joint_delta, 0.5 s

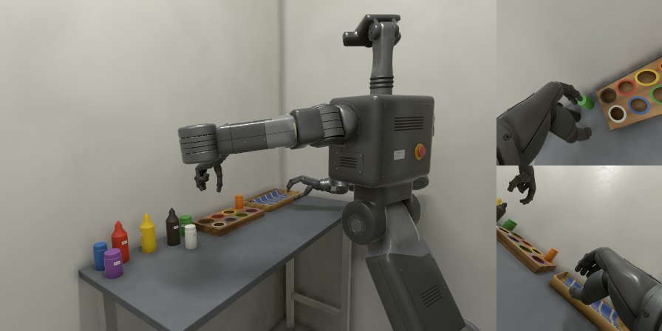R joints 21 42 -48 98 0 7 42, 493 -85 92, 55 54 -64, 45 45 77, 31, tips 15 24 124, 21 70 125, 4 70 125, -12 71 122, -28 73 109. L joints 72 72 -76 120 48 -80 77, 446 356 192, 0 0 -100, -89 -45 0, 58, tips 15 -10 124, 24 -83 125, 7 -83 125, -10 -40 65, -21 -39 60. Torso joints 391. Base. Camera -572 827 448, 84 -53 -16, -54 -84 -3

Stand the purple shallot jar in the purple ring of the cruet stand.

R500500500500500499500499t500500500i500500500m500501500r500500500l500500500 L466659514509531571480501t500500500i500500500m500500500r500500499l500500500 B500500500
